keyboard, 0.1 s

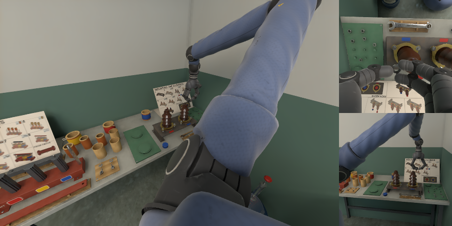R 172 406 837, 0 100 1, -87 0 -50, 5, tips 0 -16 159, 15 14 161, -15 9 160. Base. Head -68 32. Camera 641, 0 53 85, 100 0 0

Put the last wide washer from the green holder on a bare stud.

> a20 r1 s20 e3 x5
